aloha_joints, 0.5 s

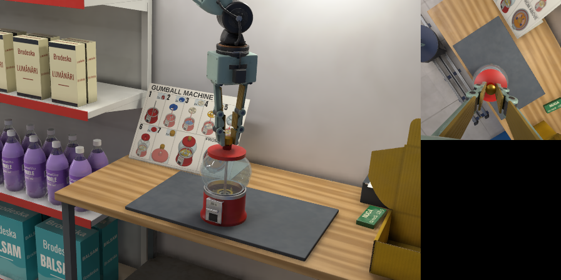R joints -38 60 66 0 54 78, 813 613 269, 0 0 -100, 64 77 0, 29. Torso joints 291. Camera 1446 -760 789, -42 84 -33, 89 46 4
[-0.665, 1.047, 1.148, -0.001, 0.945, 1.365, 0.16, 0.291]

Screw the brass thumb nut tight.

[-0.665, 1.047, 1.147, -0.001, 0.945, 1.568, 0.00, 0.291]
